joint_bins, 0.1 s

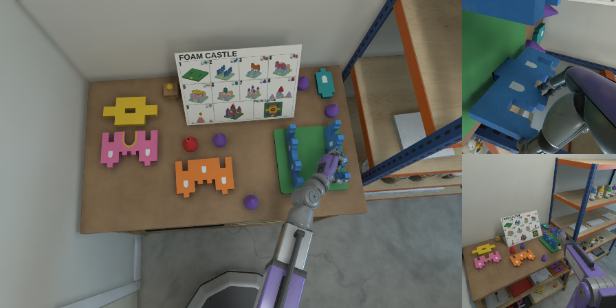R joints 47 77 91 -63 -24 0, 469 -606 938, -32 -81 -50, 93 -37 1, 74, tips 15 2 122, 24 97 121, 6 87 123, -8 28 65, -17 31 57. Torso joints 680. Base. Camera 395 -154 2004, 25 -12 -96, -44 -90 0

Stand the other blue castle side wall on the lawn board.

126 125 127 110 127 142 163 128 128 128 128 128 128 128 128 128 128 128 128 128 128 128 128 128 128 128
